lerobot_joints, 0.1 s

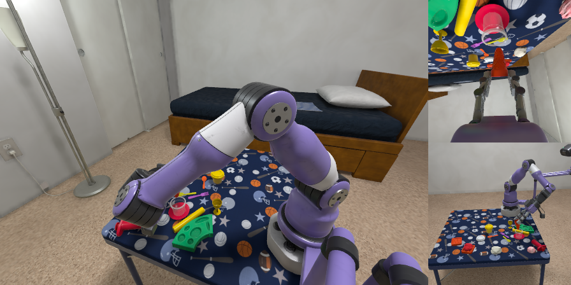R joints -50 38 93 73 42 -119, 331 85 608, 36 -67 -65, 91 41 7, 32. Camera 49 323 925, 47 -74 -47, -84 -54 0
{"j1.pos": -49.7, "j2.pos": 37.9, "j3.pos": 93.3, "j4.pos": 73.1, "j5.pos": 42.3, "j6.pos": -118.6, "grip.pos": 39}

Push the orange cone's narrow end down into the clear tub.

{"j1.pos": -53.2, "j2.pos": 41.3, "j3.pos": 92.6, "j4.pos": 76.7, "j5.pos": 40.6, "j6.pos": -122.3, "grip.pos": 34}
